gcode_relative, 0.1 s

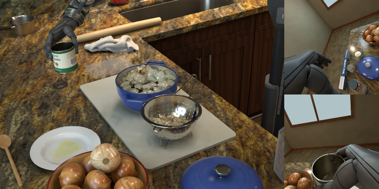R 568 -680 365, 63 45 -63, 57 -82 -1, 60, tips 15 5 105, 18 77 106, 3 77 105, -11 76 102, -23 73 92. L 404 -82 599, 0 0 -100, -100 0 0, 81, tips 13 10 103, 18 -89 104, 3 -90 105, -11 -90 102, -24 -88 86. Camera 1559 -97 890, -81 -28 -52, -30 95 -5

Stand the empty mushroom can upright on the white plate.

T1 G91 G1 X3.2 Y-7.8 Z-7.4 A-0.1 B-0.3 C-4.1 S44.9
